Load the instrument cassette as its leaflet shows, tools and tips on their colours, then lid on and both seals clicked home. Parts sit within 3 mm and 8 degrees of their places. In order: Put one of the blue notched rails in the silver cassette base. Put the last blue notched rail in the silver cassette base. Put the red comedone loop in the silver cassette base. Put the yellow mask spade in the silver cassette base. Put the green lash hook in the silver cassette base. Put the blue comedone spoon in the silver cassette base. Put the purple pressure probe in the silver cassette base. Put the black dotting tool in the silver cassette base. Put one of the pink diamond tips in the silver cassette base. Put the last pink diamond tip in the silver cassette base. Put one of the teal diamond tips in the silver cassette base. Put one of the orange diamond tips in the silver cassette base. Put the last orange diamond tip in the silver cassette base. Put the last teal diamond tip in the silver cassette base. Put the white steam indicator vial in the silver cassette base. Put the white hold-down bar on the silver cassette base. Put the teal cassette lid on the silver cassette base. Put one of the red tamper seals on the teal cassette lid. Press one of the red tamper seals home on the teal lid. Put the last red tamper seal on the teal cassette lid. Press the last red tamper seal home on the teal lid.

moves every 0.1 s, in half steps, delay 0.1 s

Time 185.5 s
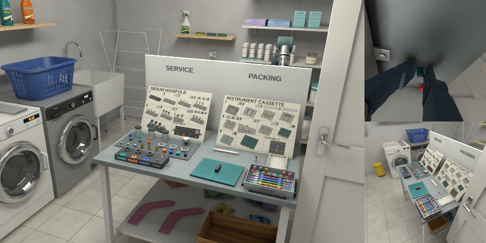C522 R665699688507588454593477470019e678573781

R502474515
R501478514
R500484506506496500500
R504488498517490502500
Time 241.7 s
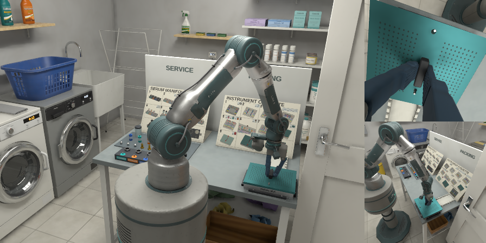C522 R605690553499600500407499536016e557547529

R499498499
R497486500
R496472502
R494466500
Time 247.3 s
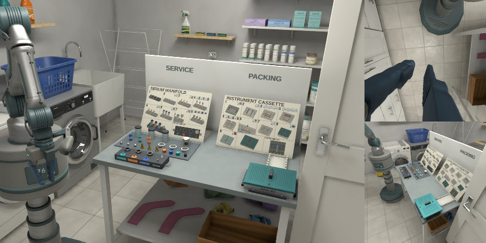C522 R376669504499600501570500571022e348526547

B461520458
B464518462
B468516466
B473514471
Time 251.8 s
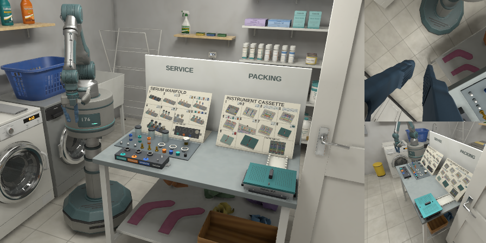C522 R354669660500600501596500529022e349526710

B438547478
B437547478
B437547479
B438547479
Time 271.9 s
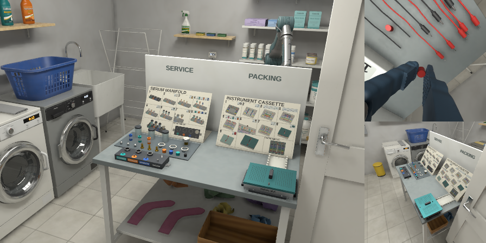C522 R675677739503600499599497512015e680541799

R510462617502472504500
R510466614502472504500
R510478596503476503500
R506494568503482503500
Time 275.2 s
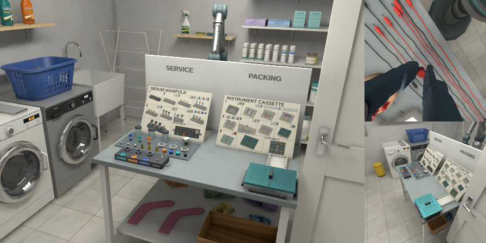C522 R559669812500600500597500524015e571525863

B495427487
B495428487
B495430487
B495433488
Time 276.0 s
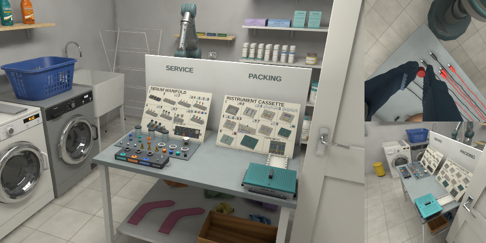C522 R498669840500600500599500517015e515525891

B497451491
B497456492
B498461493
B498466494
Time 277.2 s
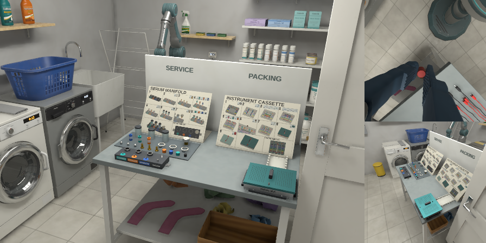C522 R462669861500600500599500513015e480525910

hold
hold
B502499501
B505497502
B508495503
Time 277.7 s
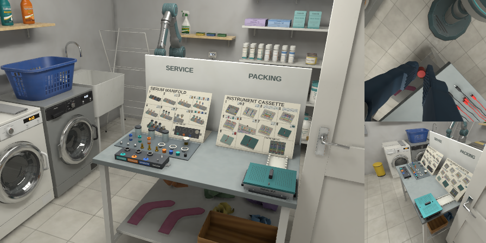C522 R462669861500600500599500513015e480525910

B510494504
B513492505
B517490507
B520489508
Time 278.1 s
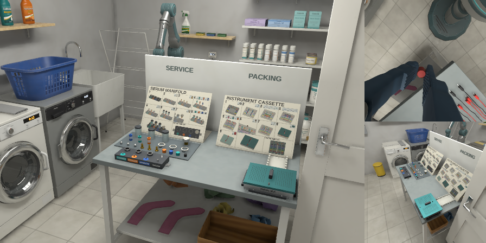C522 R459669858500600500599500514015e476525907

B523487509
B526485510
B529483511
B532482512
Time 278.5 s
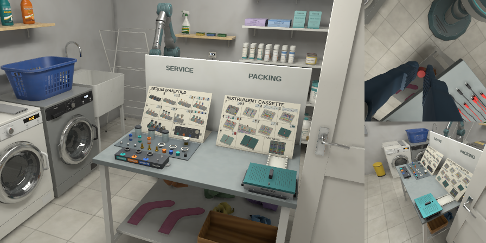C522 R452669851500600500599500517015e468525901

B534481513
B537479515
B540478516
B542476517
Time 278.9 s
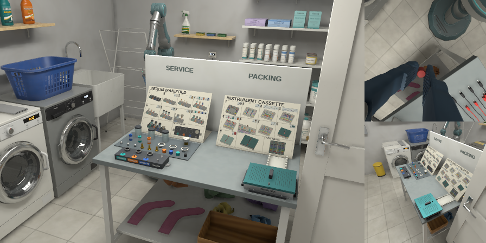C522 R442669840500600500598500520015e457525890

B544475517
B547473518
B550472519
B552471520
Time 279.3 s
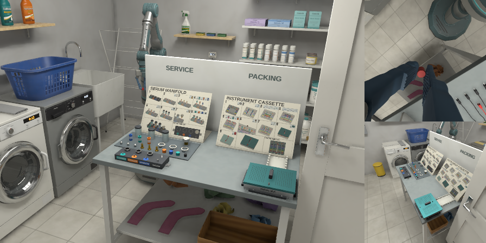C522 R430669825500600500597500525015e442525877

B553471521
B555469522
B557468522
B559467523
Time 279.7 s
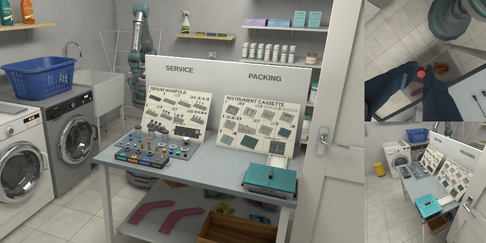C522 R417669807500600500595500531015e426525859

B560467523
B562466524
B563465525
B564464525
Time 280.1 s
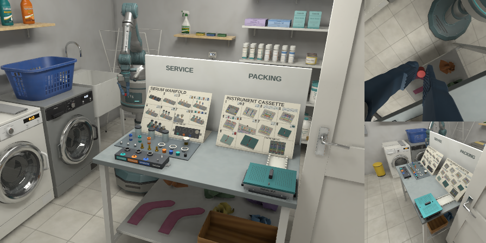C522 R403669785500600500593500538015e408525838

B565464525
B566463526
B567463526
B568463526
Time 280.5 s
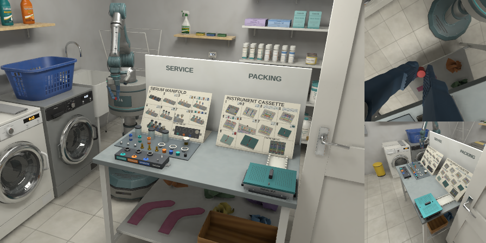C522 R390669761500600500589500545015e391525814

B568463526
B568462527
B569462527
B569462527
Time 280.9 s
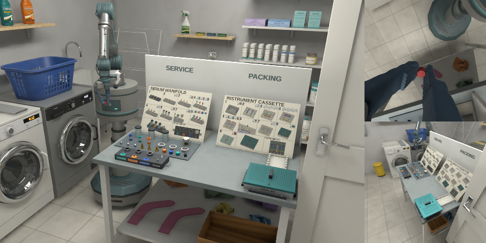C522 R379669734500600500586500552015e376525787

B568462526
B568462526
B568463526
B567463526
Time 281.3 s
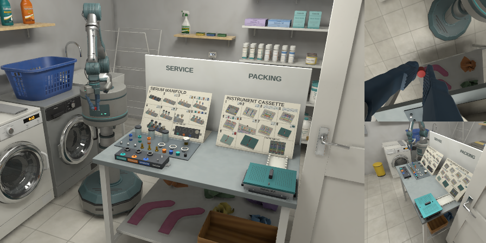C522 R369669707500600500581500558015e362525759

B566463526
B565464526
B564465525
B563465524
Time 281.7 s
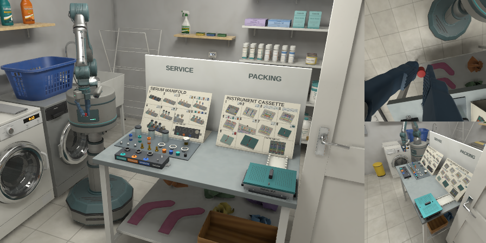C522 R362669679500600500576500564015e351525731

B562465524
B561466524
B559467523
B557468522
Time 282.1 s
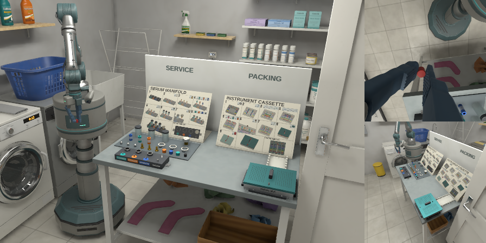C522 R357669653500600500572500570015e342525704

B555469522
B554470521
B552471520
B550473519
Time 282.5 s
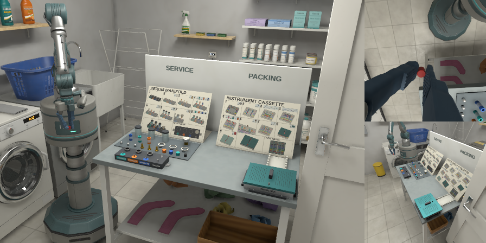C522 R354669630500600500567500574015e336525679

B547474518
B545475517
B542476517
B540477516
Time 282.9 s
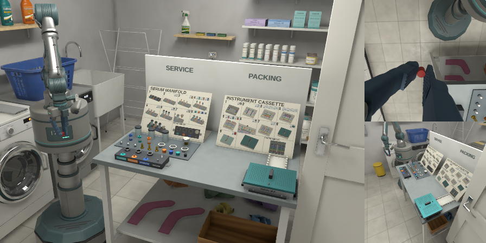C522 R353669609500600500563500578015e332525658

B537479515
B535480513
B532482512
B529484511
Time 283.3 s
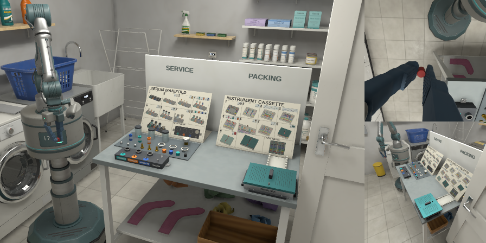C522 R353669593500600500559500581015e330525641

B526485511
B523486509
B520488508
B517491507
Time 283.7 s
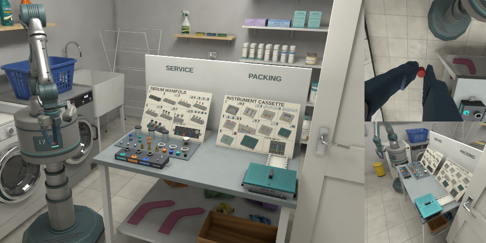C522 R353669582500600500557500582015e329525628

B514492506
B511494504
B508495503
B505497502
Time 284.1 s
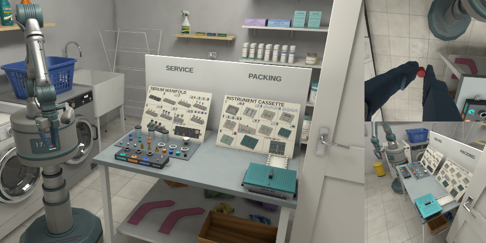C522 R354669575500600500555500583015e329525622

hold
hold
hold
B501499501
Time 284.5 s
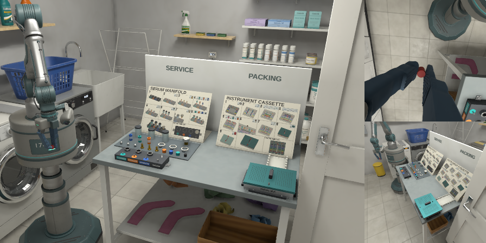C522 R354669574500600500555500584015e329525620

B504498503
B507497506
B511496510
B514494513
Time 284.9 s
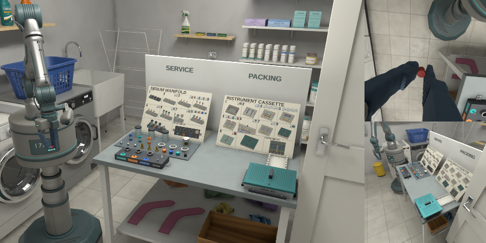C522 R355669573500600500554500584015e329525619

B518492516
B522490519
B525488522
B528487525
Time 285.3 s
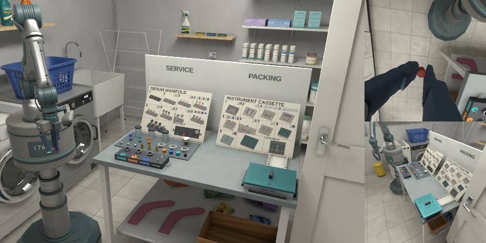C522 R359669567500600500550500586015e331525612

B532486528
B536485531
B539484534
B541482537
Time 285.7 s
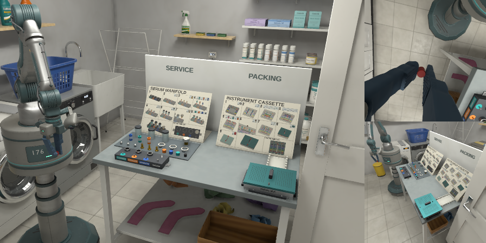C522 R366669557500600500543500590015e335525600

B544481540
B548480542
B551479544
B553478546
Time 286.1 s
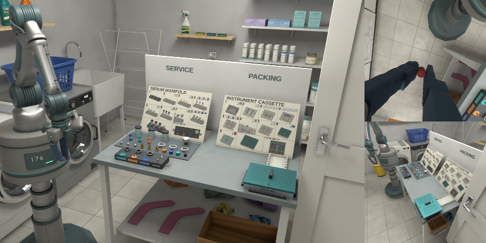C522 R378669545500600500532500595015e342525583

B555477548
B557476551
B560475553
B562475554
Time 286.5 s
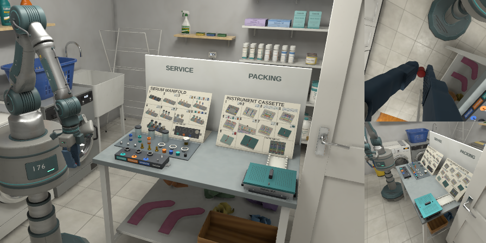C522 R395669531500600500518500598015e354525564

B564474555
B566473557
B567473559
B568473560
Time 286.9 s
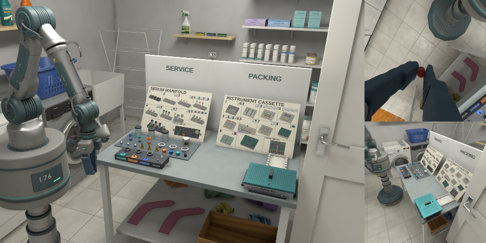C522 R417669519500600500502500600015e371525544

B569472561
B570471561
B571471562
B572472562
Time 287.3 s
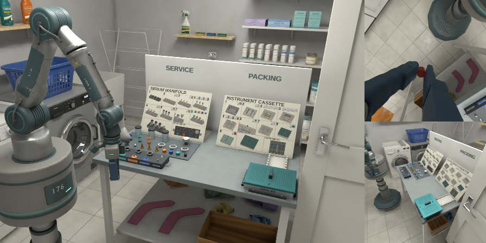C522 R442669509500600500484500599015e392525526

B572472563
B572471563
B572471563
B572471562
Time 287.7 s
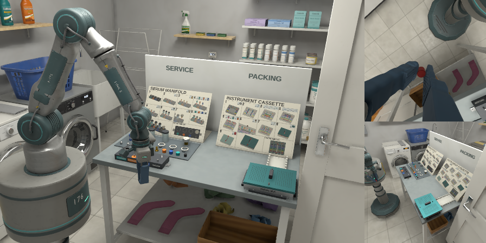C522 R470669505500600500466500594015e417525512

B572471562
B571471562
B570472561
B569473560
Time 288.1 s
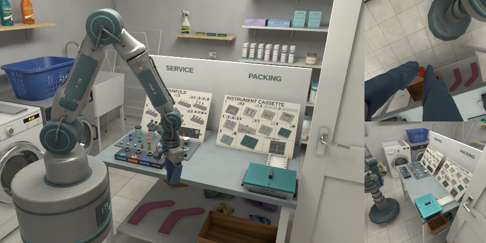C522 R498669505500600500449500586015e445525503

B567473559
B566473558
B565474557
B563474555
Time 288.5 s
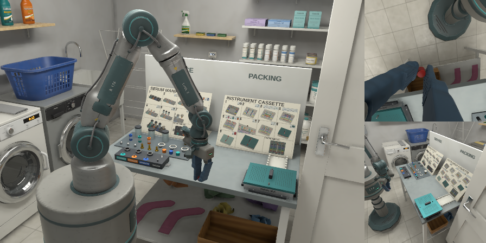C522 R523669510500600500435500576015e472525499

B561475553
B559476551
B556477550
B554477548
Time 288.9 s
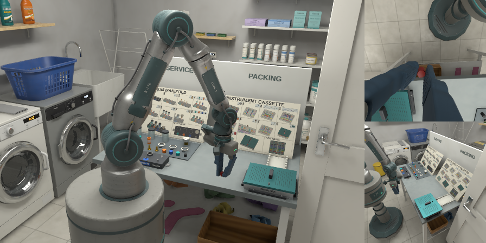C522 R546669519500600500424500564015e497525500

B552478545
B549479543
B546481540
B543482538
